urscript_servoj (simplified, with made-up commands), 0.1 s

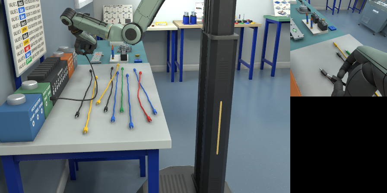R joints 17 24 84 -38 -113 123, 556 -290 974, 25 -21 -94, -84 -54 -10, 0, tips 22 42 129, 24 68 131, 8 53 77, -13 51 69. Torso joints 768. Base. Camera 275 1443 1357, -3 -94 -35, -100 4 -1
servoj([0.3011, 0.4180, 1.4719, -0.6548, -1.9710, 2.1531])
rq_move(255)
set_thumb([0.022, 0.042, 0.129])
set_index([0.024, 0.068, 0.131])
set_middle([0.008, 0.053, 0.077])
set_ring([-0.013, 0.051, 0.069])
set_torso([0.768])
set_base([0.000, 0.000, 0.0000])

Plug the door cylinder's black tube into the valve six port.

servoj([0.2589, 0.3558, 1.6652, -0.7086, -1.9683, 1.9872])
set_thumb([0.024, 0.055, 0.123])
set_index([0.027, 0.056, 0.124])
set_middle([0.008, 0.053, 0.078])
set_base([0.000, 0.000, 0.0003])
